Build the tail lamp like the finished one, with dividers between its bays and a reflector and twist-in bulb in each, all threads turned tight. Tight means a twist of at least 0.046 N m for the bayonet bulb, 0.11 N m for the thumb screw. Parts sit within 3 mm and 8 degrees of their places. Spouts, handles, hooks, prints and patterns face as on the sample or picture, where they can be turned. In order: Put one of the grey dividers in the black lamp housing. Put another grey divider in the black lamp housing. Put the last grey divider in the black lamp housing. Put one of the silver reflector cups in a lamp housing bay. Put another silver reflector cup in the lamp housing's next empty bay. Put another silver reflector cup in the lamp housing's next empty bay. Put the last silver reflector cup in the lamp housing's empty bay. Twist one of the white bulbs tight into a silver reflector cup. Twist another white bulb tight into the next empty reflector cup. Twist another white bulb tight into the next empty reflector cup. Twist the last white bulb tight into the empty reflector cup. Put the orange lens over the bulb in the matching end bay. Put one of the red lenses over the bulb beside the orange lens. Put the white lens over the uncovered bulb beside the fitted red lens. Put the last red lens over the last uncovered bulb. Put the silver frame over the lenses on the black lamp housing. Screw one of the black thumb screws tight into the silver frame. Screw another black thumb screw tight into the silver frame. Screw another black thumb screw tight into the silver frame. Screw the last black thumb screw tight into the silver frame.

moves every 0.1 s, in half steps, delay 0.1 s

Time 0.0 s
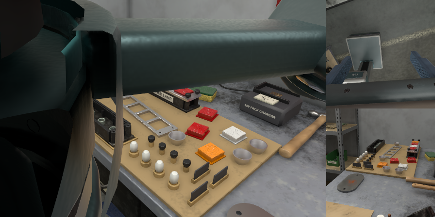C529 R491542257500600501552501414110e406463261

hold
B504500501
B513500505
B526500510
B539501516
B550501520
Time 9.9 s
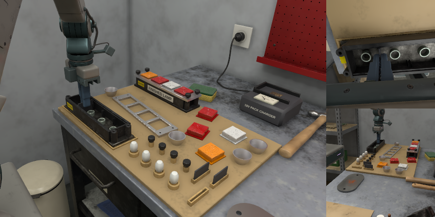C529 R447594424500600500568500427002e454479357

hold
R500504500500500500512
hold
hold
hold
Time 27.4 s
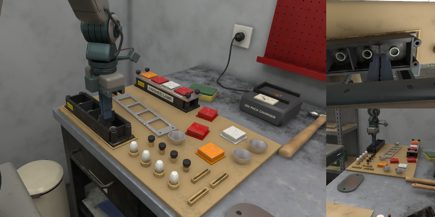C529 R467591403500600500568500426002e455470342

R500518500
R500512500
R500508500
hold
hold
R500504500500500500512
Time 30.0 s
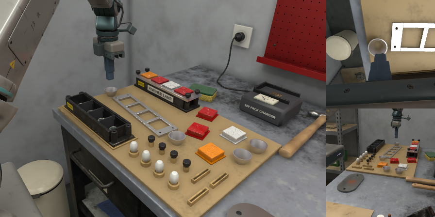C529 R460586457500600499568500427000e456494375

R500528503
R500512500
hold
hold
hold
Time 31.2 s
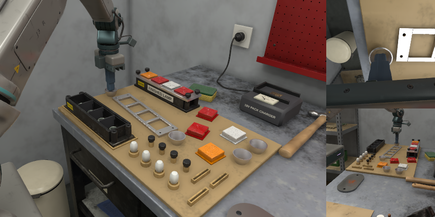C529 R460596458500600500568500427000e457500379

R500504500500500500510
hold
R501500498
hold
R500498500
R500486500
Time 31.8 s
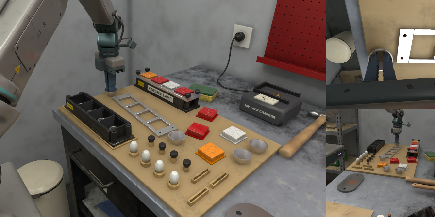C529 R460597458500600500568500427008e457500379

R498470496
R487448480
R476436459
R460446437
R451468419
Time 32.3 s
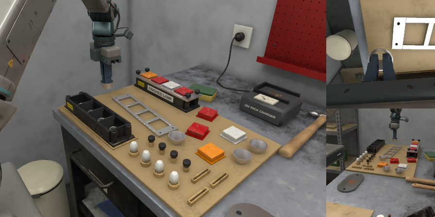C529 R456586453500600500568500427008e455494374

R445490410
R445498410
R454504425
R467508444
R480510470
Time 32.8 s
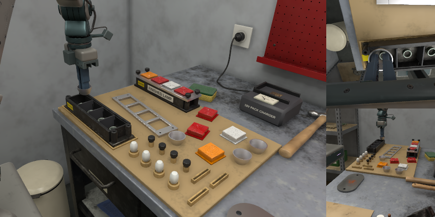C529 R444585432500600500568500427008e449479359

R493510487
hold
hold
hold
hold
R500510500
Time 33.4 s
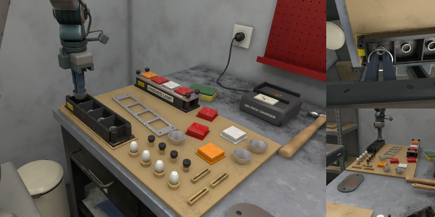C529 R442586429500600500568500427008e448478358

R498518499
R500524497
R501524498
R500520500
R500512500
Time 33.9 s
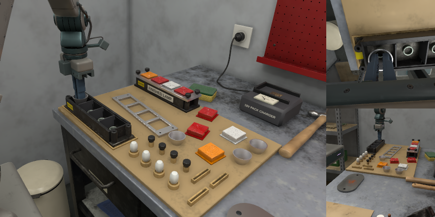C529 R442591429500600500568500427008e448479360

R501506498
hold
R503502500
R500502503
hold
R496502502
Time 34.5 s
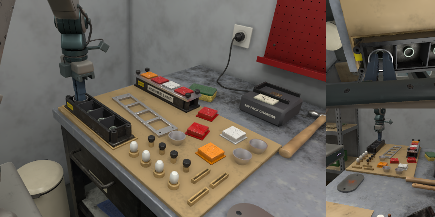C529 R442592429500600500568500427008e448480360

R497500498
R498500496
R500502497
R500504500
R500510500500500500500
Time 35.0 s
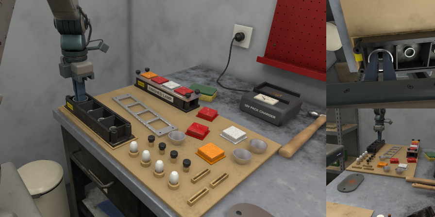C529 R442593429500600500568500427008e448480361

R500512500
R500512500
R500508500
hold
hold
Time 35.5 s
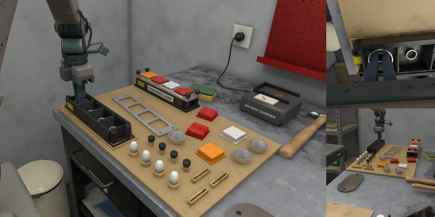C529 R442595429500600500568500427008e448481362

R501502498500500500495
hold
hold
hold
R502492501
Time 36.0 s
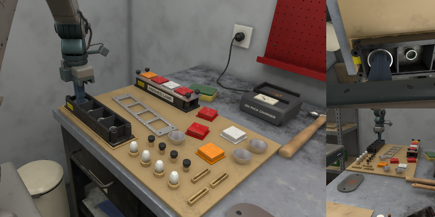C529 R442596429500600500568500427000e448481362

R502476501
R503448500
R506420495
R528416483
R560434468
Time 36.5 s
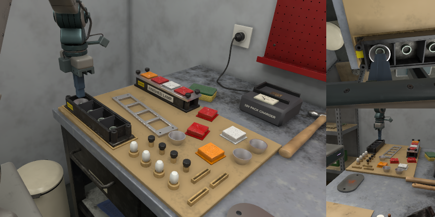C529 R443586429500600500568500427000e448477357

R588462454
R599482450
R601496447
R600500445
R601500447
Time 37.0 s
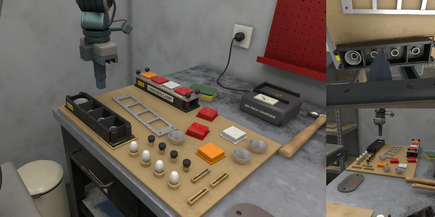C529 R466577417500600500568500427000e455470343

R601500447
R601500447
R601500447
R601500447
R601502447
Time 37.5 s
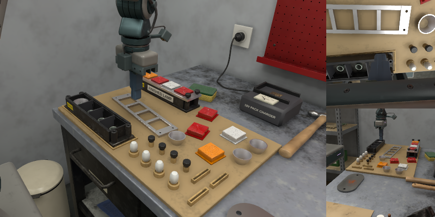C529 R489576405500600500568500427000e460469337

R596516450
R588540454
R567560466
R539568479
R516554489e532520514
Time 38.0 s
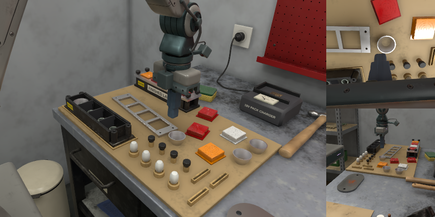C529 R512584393500600500568501427000e470472337

R502532497
R501512498
R499504502
hold
hold
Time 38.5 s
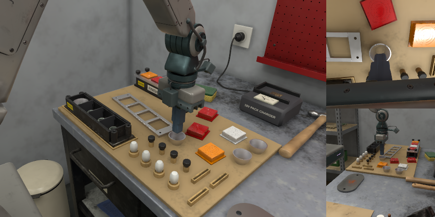C529 R514591392500600500568500427000e474475339

hold
R500510500
R502522501
R502528501
R500526503
R500516500
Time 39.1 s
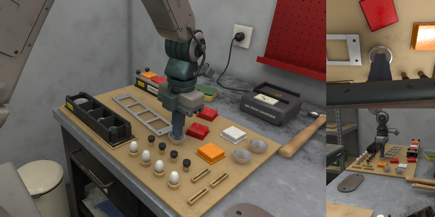C529 R514595392500600500568500427000e476476341

R500506500500500500510
hold
hold
R500500500
R500498500
R500486500
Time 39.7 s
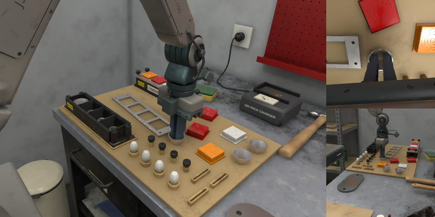C529 R514597392500600500568500427008e477477342

R496468502
R478448509
R457436517
R430448529
R412470539
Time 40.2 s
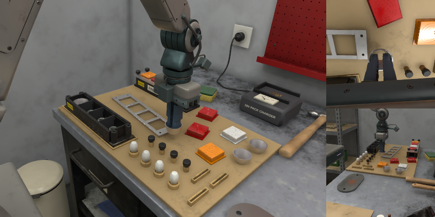C529 R510588394500600500568500427008e471473338

R402490543
R402496543
R400500542
R399500543
R400500545
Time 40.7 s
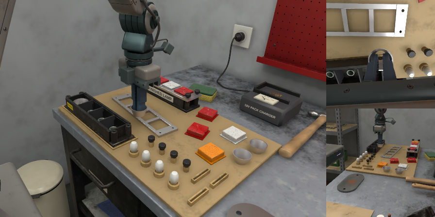C529 R486584404500600500568500427008e461471340

R402500543
R402502543
R403502541
R418506535
R439508527
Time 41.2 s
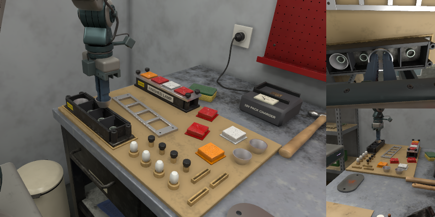C529 R460584415500600500568500427008e453472346

R466510514
R488508506
hold
hold
hold
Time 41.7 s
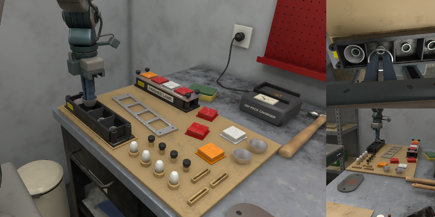C529 R452586419500600500568500427008e450473350

R500500500
R500502500
R500510500
R498520499
R498526499
R500524500
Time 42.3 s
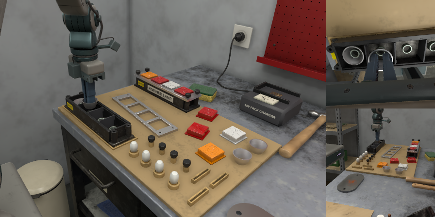C529 R452589419500600500568500427008e451474351

R500518500
R501512498
R501506498
R502502497
R503500500
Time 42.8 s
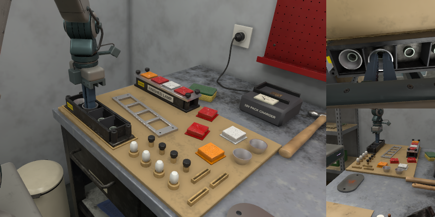C529 R452593419500600500568500427008e451476353

R500500503
R498500503
R496502502
R497500498
R498500496
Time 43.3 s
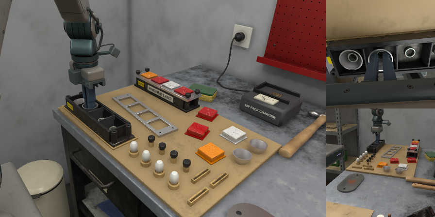C529 R452593419500600500568500427008e451476354

R500502497
R500504500
R500510500
R500512500
R501512498
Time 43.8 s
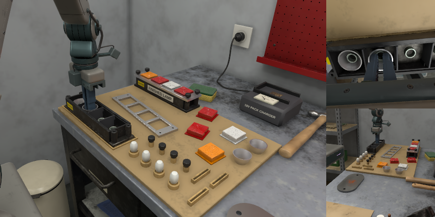C529 R452594419500600500568500427008e451476354

R500508500
R500504500
hold
hold
R500502500500500500495
hold
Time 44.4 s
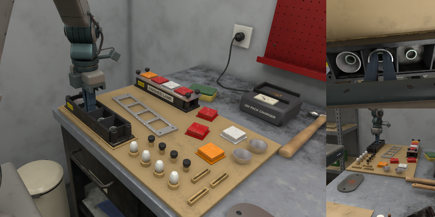C529 R452595419500600500568500427008e451477355

hold
hold
R500492500
R500476500
R507448498
R518420493
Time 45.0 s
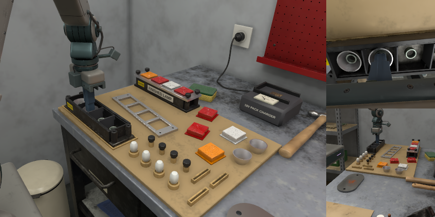C529 R452594419500600500568500427000e451476354

R542416482
R572434469
R594462459
R605484455
R606496453
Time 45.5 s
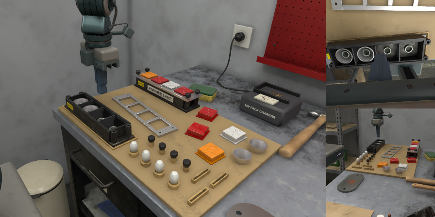C529 R465577413500600500568500427000e453470341

R605500455
R608500454
R608500454
R606500453
R606500453
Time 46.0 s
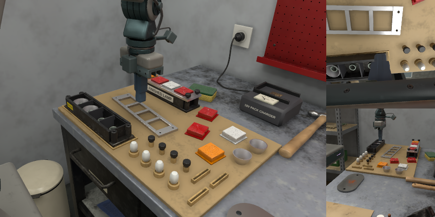C529 R492577402500600500568500427000e460469336

R608500452
R609500453
R608500454
R608500454
R606502453
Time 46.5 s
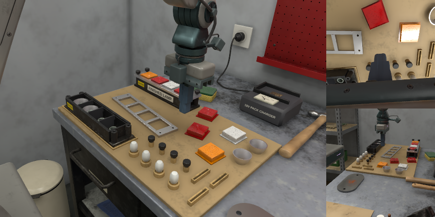C529 R520576390500600500568501427000e470471334

R606502453498500499500
R602514455
R594538459
R573558468
R545568481
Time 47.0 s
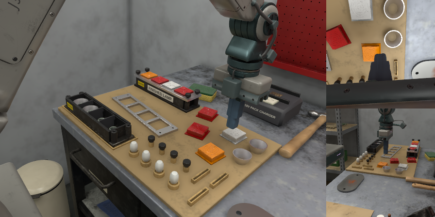C529 R546580378500600500568500427000e484478334

R518558493
R504536498
R500514500
hold
hold
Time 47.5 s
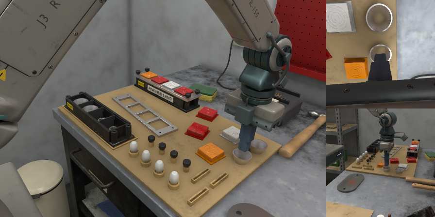C529 R552592376500600500568500427000e492484336

hold
R500510500
R500522500
R500528500
R500526500
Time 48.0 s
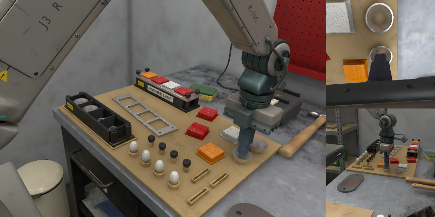C529 R552594376500600500568500427000e492484336

R500516500
R500506500500500500510
hold
R500496500
R498484499
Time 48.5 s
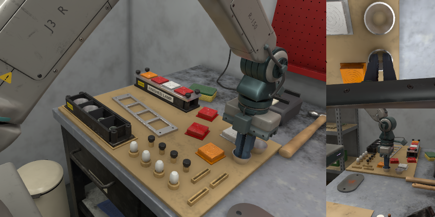C529 R552597376500600500568500427008e494486337

R494466501
R473444509
R450434519
R420450529
R403474534
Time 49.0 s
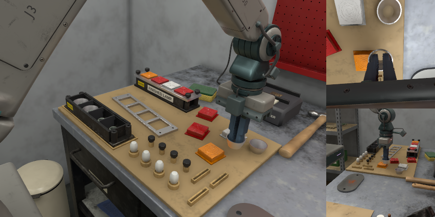C529 R545586378501600500568500427008e487480335

R395492538
R394496540
R392500538
R392500538
R392500538
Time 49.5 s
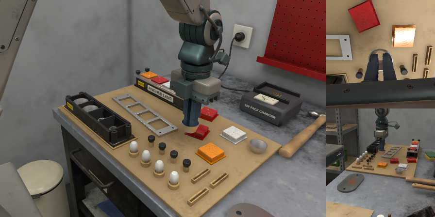C529 R518584388501600500568499427008e473473336

R392498538502500501500
R393500541
R392500538
R392500538
R392500538
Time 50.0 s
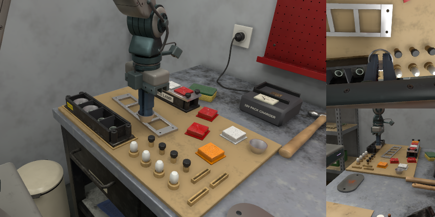C529 R491584398500600500568500427008e461470337

R394500540
R397502539
R409504533
R431508525
R461510515
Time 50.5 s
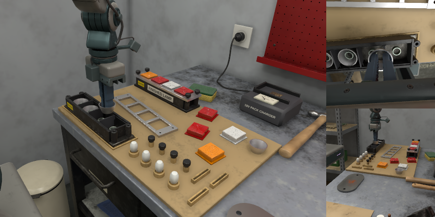C529 R465585407501600500568500427008e453469341

R484510505
R497506500
hold
hold
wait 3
R501498498
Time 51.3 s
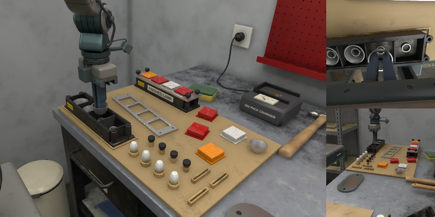C529 R462586408500600500568500427008e452470343

hold
hold
hold
R500512500
R500522500
R500528500
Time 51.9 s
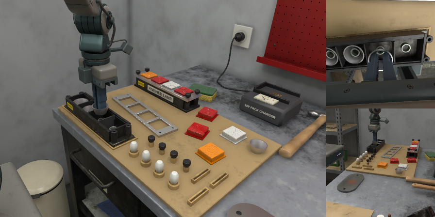C529 R462588408500600500568500427008e452470343

R500526500
R501520498
R501512498
R501506498
R501502498
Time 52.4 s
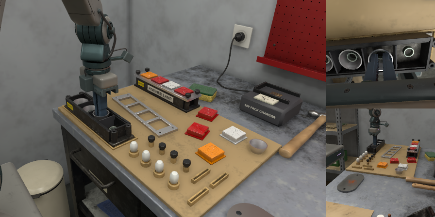C529 R462592408500600500568500427008e453472346

R503502500
R502502501
R499504502
R496504502
R496504499
R500500497
hold
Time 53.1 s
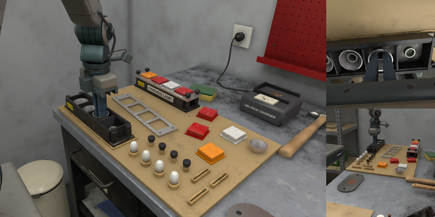C529 R462593408500600500568500427008e453472347

R501504498
R500510500
R500512500
R500510500
R501508498
